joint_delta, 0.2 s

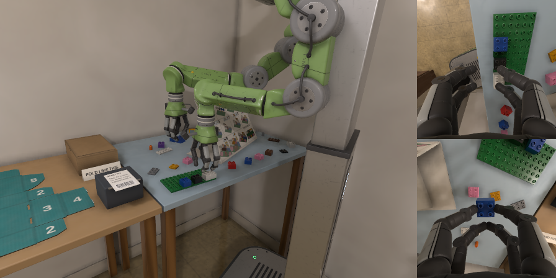R joints -40 16 23 58 138 121 87, 455 116 128, 0 0 -100, -3 100 0, 25, tips 19 -22 146, 18 19 146, -18 5 145, -18 -5 145. L joints 0 -52 39 105 144 111 -60, 253 195 88, 0 0 -100, 91 -41 0, 36, tips 19 26 147, 18 -26 146, -18 -26 146, -18 26 147. Torso joints 837. Base. Camera -201 843 467, 53 -78 -34, -82 -57 3

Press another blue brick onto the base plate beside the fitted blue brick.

R504502498497503497498485t500528487i500461478m500466475r500534475 L494504501496498504504501t500500500i500500500m500500501r500500500 B470546481
